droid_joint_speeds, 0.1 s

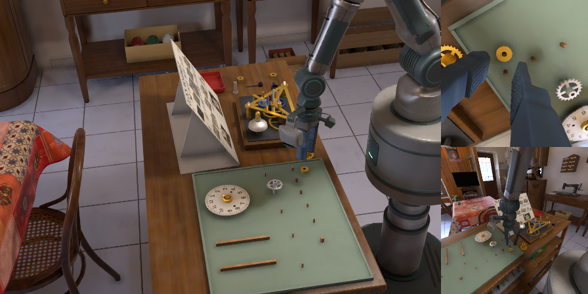R joints -20 25 133 12 18 42, 405 157 84, 6 9 -99, 54 84 10, 31. Torso joints 165. Base. Camera 555 1607 1242, 5 -79 -61, -100 -3 -5

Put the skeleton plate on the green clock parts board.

[0.46, -0.23, -0.07, -0.14, 0.43, -0.81, 0.21, 0.000, 0.000, 0.000, 0.00]
